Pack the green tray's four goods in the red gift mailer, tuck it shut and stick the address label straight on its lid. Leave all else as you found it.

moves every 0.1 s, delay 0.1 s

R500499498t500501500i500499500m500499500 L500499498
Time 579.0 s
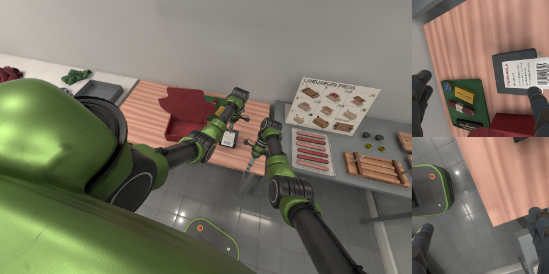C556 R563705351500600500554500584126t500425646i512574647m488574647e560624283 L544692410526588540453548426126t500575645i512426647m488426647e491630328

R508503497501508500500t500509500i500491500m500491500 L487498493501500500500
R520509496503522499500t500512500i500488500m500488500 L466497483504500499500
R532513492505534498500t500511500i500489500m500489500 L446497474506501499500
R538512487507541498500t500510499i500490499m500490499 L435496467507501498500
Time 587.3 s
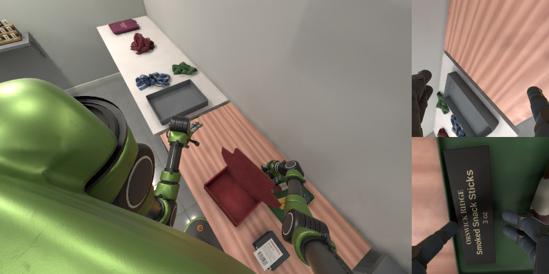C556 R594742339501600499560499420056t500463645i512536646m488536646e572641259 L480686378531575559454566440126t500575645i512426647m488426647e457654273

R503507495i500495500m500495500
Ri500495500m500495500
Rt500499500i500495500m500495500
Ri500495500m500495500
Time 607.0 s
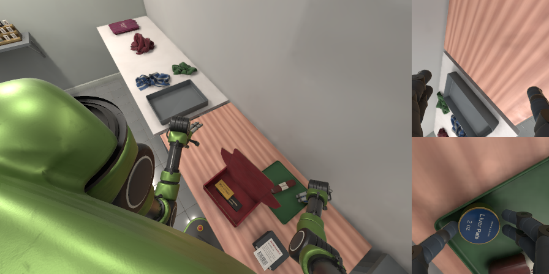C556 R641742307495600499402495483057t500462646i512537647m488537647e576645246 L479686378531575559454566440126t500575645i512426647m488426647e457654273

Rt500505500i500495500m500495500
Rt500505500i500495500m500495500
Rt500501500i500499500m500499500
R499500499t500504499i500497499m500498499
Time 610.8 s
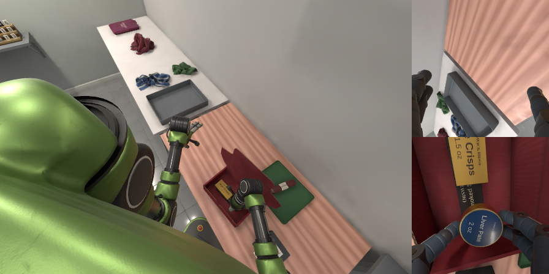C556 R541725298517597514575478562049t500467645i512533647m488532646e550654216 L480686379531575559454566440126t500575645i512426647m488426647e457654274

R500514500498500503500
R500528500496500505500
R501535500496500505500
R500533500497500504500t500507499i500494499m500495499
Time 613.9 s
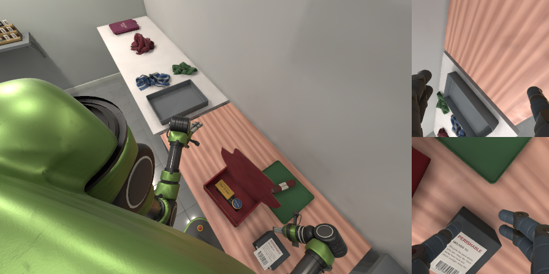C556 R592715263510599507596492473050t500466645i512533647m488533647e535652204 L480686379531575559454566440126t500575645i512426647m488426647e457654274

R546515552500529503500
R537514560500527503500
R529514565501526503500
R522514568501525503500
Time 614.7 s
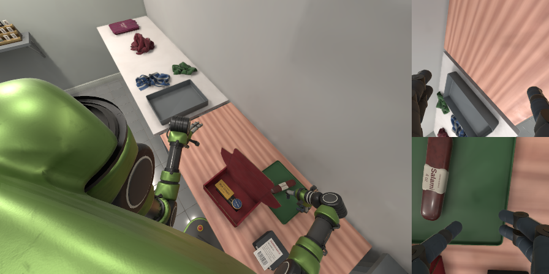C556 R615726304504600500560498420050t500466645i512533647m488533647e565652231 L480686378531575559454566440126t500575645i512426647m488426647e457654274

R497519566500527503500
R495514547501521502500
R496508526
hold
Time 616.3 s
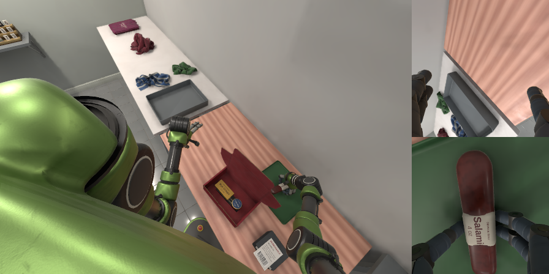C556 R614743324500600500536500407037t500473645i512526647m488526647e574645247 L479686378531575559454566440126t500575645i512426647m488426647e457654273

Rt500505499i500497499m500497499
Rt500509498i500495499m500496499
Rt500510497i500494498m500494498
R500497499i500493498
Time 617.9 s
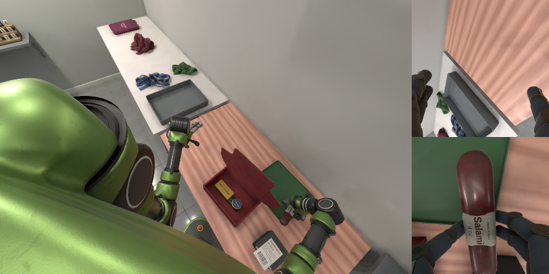C556 R605724282505600494576492435034t500474645i512525646m488525646e550654215 L480686378531575559454566440126t500575645i512426647m488426647e457654273

R463486438497474498500
R456485444497471498500
R447485457498468498500
R439485471498466498500
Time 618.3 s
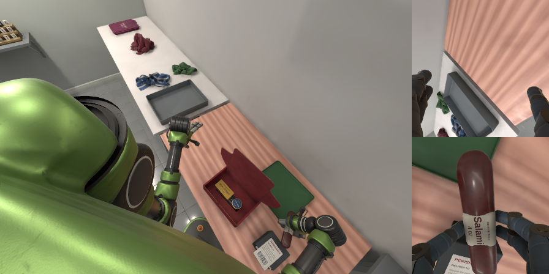C556 R593720263510599493591488460034t500474645i512525646m488525646e536652203 L480686379531575559454566440126t500575645i512426647m488426647e457654274

R434486490498465497500
R434488508499466497500
R437491525500468498500
R441494537500471498500
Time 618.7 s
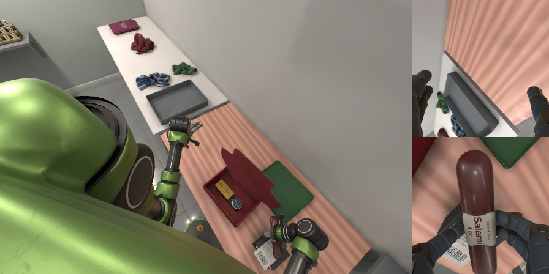C556 R573715260516599496599484497034t500474645i512525646m488525646e535649190 L480686379531575559454566440126t500575645i512426647m488426647e457654274

R445497546501474499500
R448500551501475499500
R451503555502477499500
R453505557502477499500
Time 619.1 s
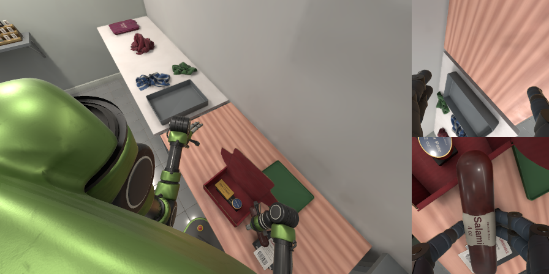C556 R556715274519598502595481527034t500474645i512525646m488525646e547652195 L480686379530575559454566440126t500575645i512426647m488426647e457654274

R455508558502478500500
R457510559502478500500
R459514558503478500500
R462516555503479500500
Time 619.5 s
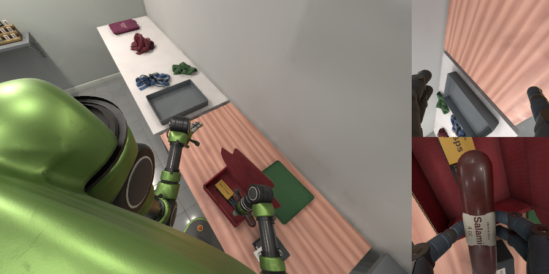C556 R542718293519598508585479549034t500474645i512525646m488525646e551654213 L480686379531575559454566440126t500575645i512426647m488426647e457654274

R473513539503484500500
R485507521
hold
hold
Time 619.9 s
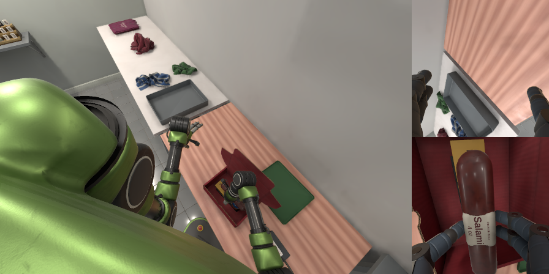C556 R534722305518597514575478562034t500474645i512525646m488525646e549654223 L480686378531575559454566440126t500575645i512426647m488426647e457654273

hold
hold
hold
R501516500497500504500
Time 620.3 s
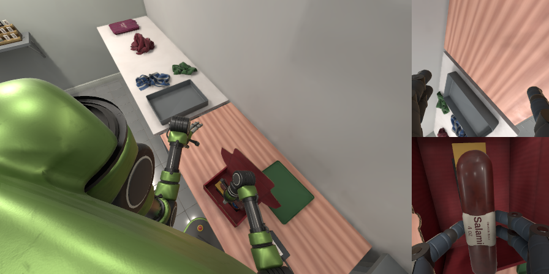C556 R533722306517597514575478562034t500474645i512525646m488525646e549654224 L480686379531575559454566440126t500575645i512426647m488426647e457654274

R501532501495500506500t500506499i500494499m500495499
R501538500494500506500t500502500i500498500m500498500
R501531500t500499500i500501500m500501500
R500518499499500502500t500498500i500502500m500502500
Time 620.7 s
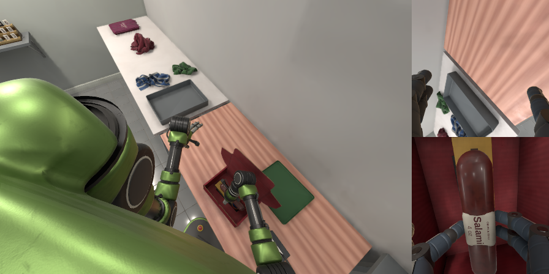C556 R533731306512599509576485563036t500473645i512526647m488526647e549653229 L480686378531575559454566440126t500575645i512426647m488426647e457654273

Rt500497500i500504500m500504500
Rt500497500
Ri500503500
Rm500502500
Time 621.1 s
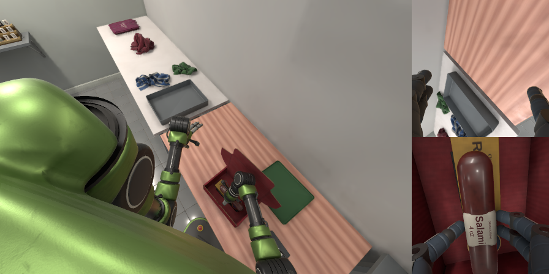C556 R533734306511599509576486563042t500470645i512529647m488529647e549653229 L480686378531575559454566440126t500575645i512426647m488426647e457654273

Rt500499500
Rt500499500
hold
R500490499
R500472499502500499500
R500453498506500496500t500501500i500499500m500499500
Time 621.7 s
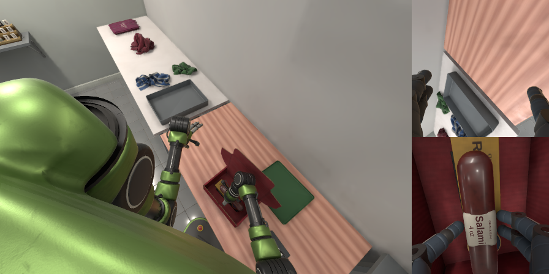C556 R533733306511599509576486563045t500469645i512531647m488531647e549653228 L480686378531575559454566440126t500575645i512426647m488426647e457654273

R499439497511500493500t500504499i500496499m500496499
R499444496512500492500t500503500i500496500m500496500
R499462497509500494500t500502500i500498500m500498500
Rt500505499i500496499m500496499
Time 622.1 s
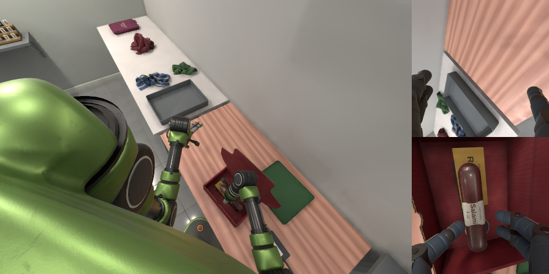C556 R533716306517597519575474561039t500471645i512528647m488528646e550654220 L480686378531575559454566440126t500575645i512426647m488426647e457654274

Rt500501500i500499500m500499500
Rt500503499i500497499m500497499
R500499499t500500501i500499500m500500501
Rt500503500i500497500m500498500 B499500499
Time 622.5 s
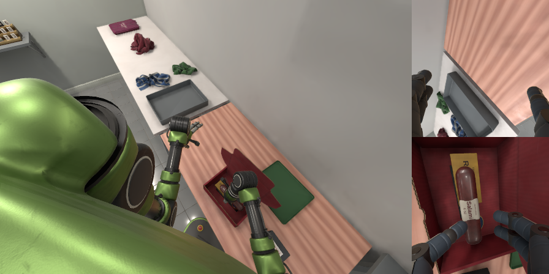C556 R533713306519596522574472560035t500474645i512526646m488526646e550654219 L480686379531575559454566440126t500575645i512426647m488426647e457654274

Rt500500501i500500501m500500501 B493504493
Rt500499500 B481511481
B468520467
Rt500499500i500501500 B458527456
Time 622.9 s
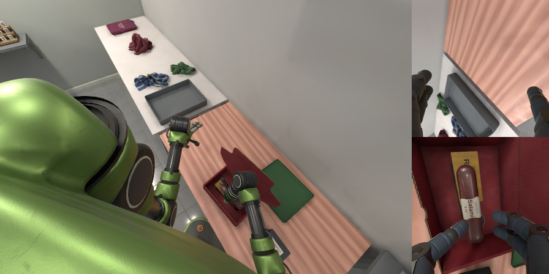C556 R532713305519596521575472561034t500474645i512525647m488525647e545654215 L478686378530575559454565440126t500575645i512426647m488426647e453654271

B452532449
B449534446
B451533448
B457528454
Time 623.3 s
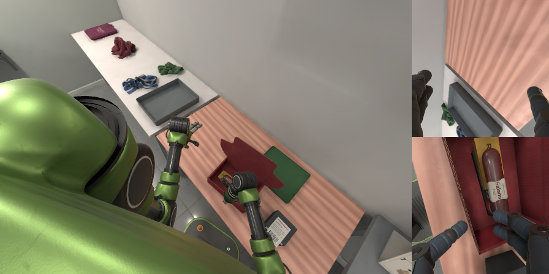C556 R533713306519596522574471560035t500474645i512525647m488525647e550654219 L479685378531575559454566441126t500575645i512426647m488426647e457654274

B467521464
B480513478
B493505491
hold
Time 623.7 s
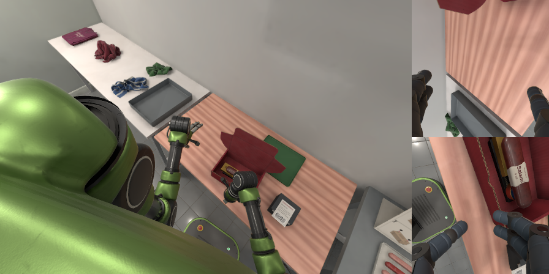C556 R535713306520596522574471560035t500474645i512526647m488525647e552654220 L481686379531574559454566441126t500575645i512426647m488426647e460654275

hold
hold
hold
hold
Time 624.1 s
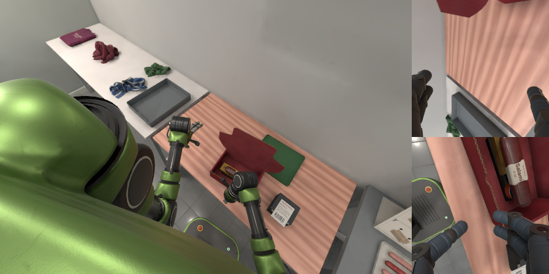C556 R533713305519596521574472561035t500474645i512526647m488525647e548654218 L479686378530575559454566440126t500575645i512426647m488426647e456654273

hold
hold
hold
hold
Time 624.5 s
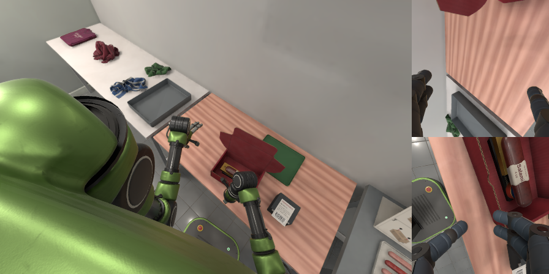C556 R534713306519596522574471560035t500474645i512526647m488525647e551654219 L480686379531575559454566440126t500575645i512426647m488426647e458654274

hold
hold
hold
R506483512504498496500
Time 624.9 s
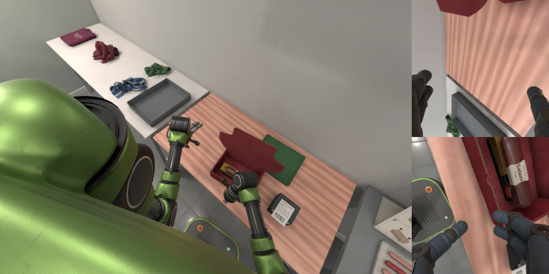C556 R533713306519596522574472560035t500474645i512526647m488525647e550654219 L480686378531575559454566440126t500575645i512426647m488426647e457654273

R513468526509496492500
R520455539512495489500
R523453544514494488500
R524452545514494487500
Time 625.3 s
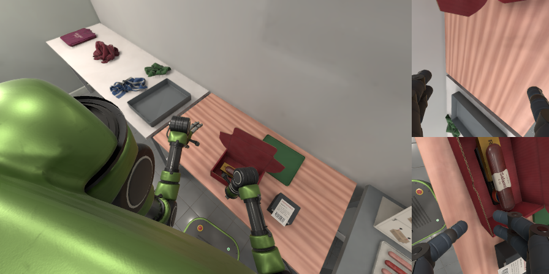C556 R538704314525592531569460560035t500474645i512526647m488525647e549654224 L480686379531575559454566440126t500575645i512426647m488426647e457654274

R523451544515494487500
R521449542515495486500
R520447539515495487500
R519444538515495487500
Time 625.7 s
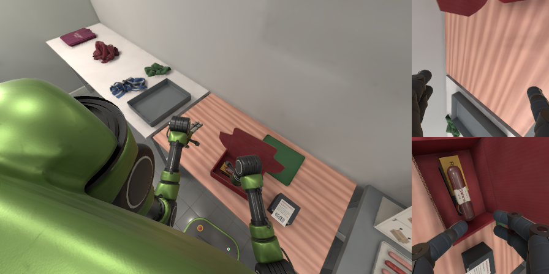C556 R545688329535581547558442557035t500474645i512526647m488525647e548653231 L480686378531575559454566440126t500575645i512426647m488426647e457654273

R519444537514494488500
R520445538512494488500
R523449540510495488500
R529459545507495488500
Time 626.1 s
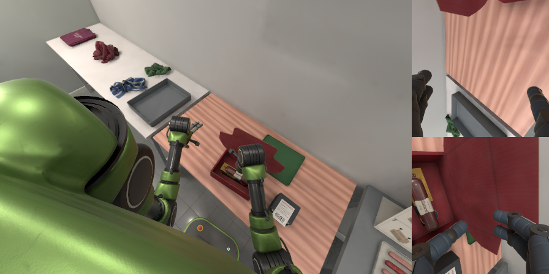C556 R552670342542568560546427550035t500474645i512526647m488525647e547651239 L480686378531575559454566440126t500575645i512426647m488426647e457654273

R532471546503495489500
R526484535501496492500
hold
hold
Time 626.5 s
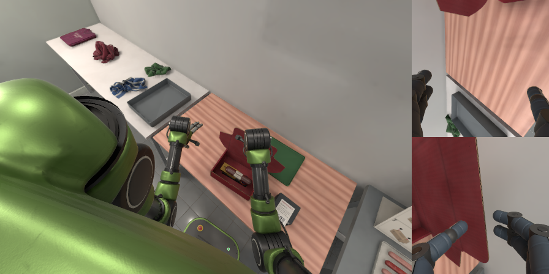C556 R560661355546561565536421549035t500474645i512526647m488525647e548648249 L480686378531575559454566440126t500575645i512426647m488426647e457654273

R501498499
hold
hold
hold
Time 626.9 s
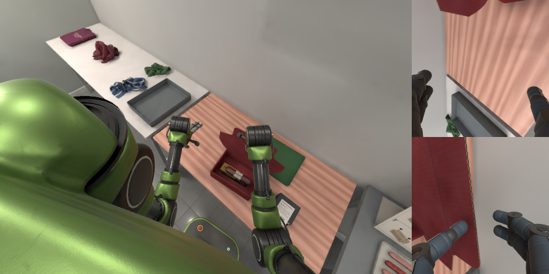C556 R561660357546560565534420549035t500474645i512526647m488525647e548648250 L480686378531575559454566440126t500575645i512426647m488426647e457654273

R501510499498500502500t500503500i500495500m500495500 Lt500496500i500504500m500504500
R501520499495500504500t500504500m500494500 Lt500488500i500512500m500512500
R501528499493500505500t500504500i500495500m500494500 Lt500488500i500512500m500512500
R501528499493500505500t500504501i500495500m500494500 Lt500489500i500511500m500511500
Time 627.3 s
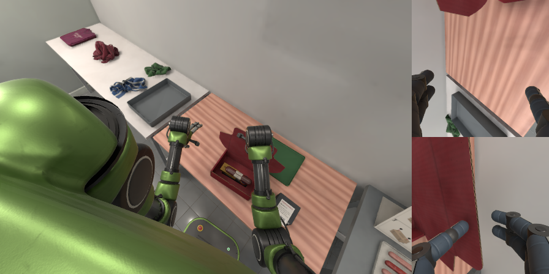C556 R562664357545563564536422552028t500477645i512522647m488521647e548647250 L480686378531575559454566440116t500567646i512434647m488434647e457654273

R501520499495500504500t500504501i500495500m500494500 Lt500489500i500511500m500511500
Rt500505500i500495500m500494500 Lt500489500i500511500m500511500
R499503497t500506500i500495500m500494500 Lt500489500i500511500m500511500
R499500496t500506500i500495500m500494500 Lt500489500i500511500m500511500
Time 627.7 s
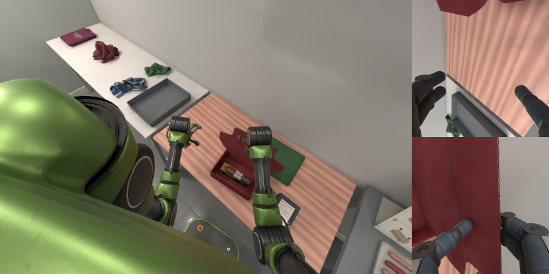C556 R562670357542568560539427556017t500482646i512516647m488515647e549647251 L480686378531575559454566440089t500554646i512448647m488448647e457654273

R498500495t500506500i500495500m500494500 Lt500498500i500502500m500502500
R497500494501500500500t500501500i500494500m500499500 Lt500492500i500506500m500506500
R495502492505500497500t500500499i500494500m500500499 Lt500499500i500501500m500501500
R494503490510500494500t500508497i500496498m500493497 Lt500493499i500506499m500506499
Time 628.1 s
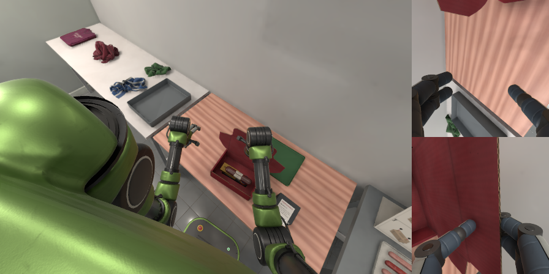C556 R561670356542568560539427556010t500485646i512512647m488512648e549647251 L480686378531575559454566440076t500547646i512454647m488454647e457654273

R493505488515500490500t500515494i500492496m500488495 Lt500500499i500501500m500501500
R493506488519500487500t500519491i500488494m500485494 Lt500494500i500504500m500504500
R494507489521500485500t500517492 Lt500502500i500499500m500499500
R495508490522500485500
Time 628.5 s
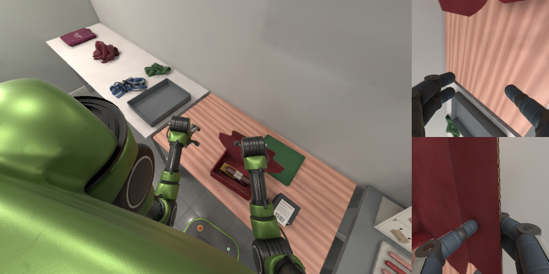C556 R559672353549553569531415543004t500488645i512509646m488509646e547652238 L480686378531575559454566440066t500541645i512458647m488458647e457654273

R495509491522500485500 Lt500503500
R495510491522500485500
R495510491522500485500
R496510492522499484500
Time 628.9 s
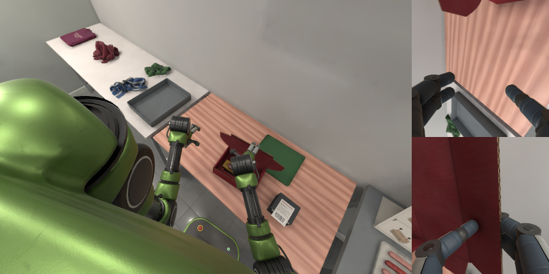C556 R558674351556527578516404522004t500488645i512509646m488509646e548654226 L480686378531575559454566440070t500544645i512457647m488457647e457654274

R496510493523499484500
R496511493523499484500
R496513493523499485500
R496515493522499485500
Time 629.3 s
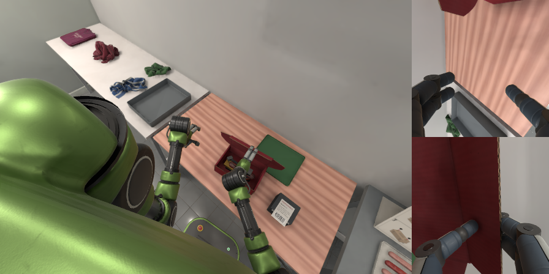C556 R557676349558502582501400501004t500488645i512509646m488509646e549654221 L480686378531575559454566440070t500544645i512457646m488457646e457654274

R496517495519499487500
R497518496515499490500
R498518498510500493500
R500518498506500496500
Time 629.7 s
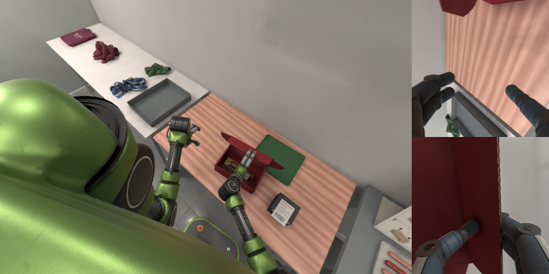C556 R555681348555476580486403480002t500490644i512509646m488509646e549654221 L480686379531575559454566440070t500544645i512457646m488457646e457654274

R502518500504500497500t500512494i500488495m500487495
R503516501503500498500t500509496i500491496m500490496
R504514502t500503499i500497499m500497499
R504510502t500499500i500501500m500501500
